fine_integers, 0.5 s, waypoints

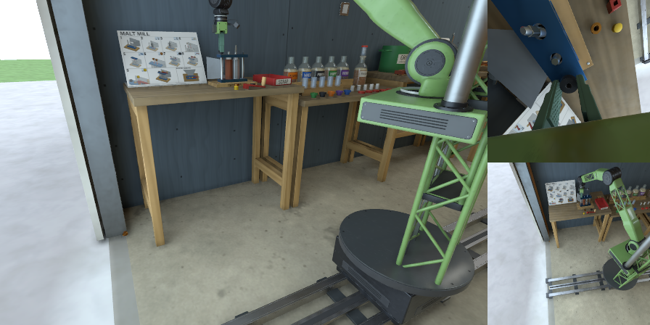R 986 124 967, 0 0 -100, -85 53 0, 27. Base. Camera -192 1126 1018, 65 -65 -40, -70 -71 1
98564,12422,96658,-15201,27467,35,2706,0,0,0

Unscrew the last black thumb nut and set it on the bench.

98550,12436,96845,-24848,19120,-50,15,-2,0,-4
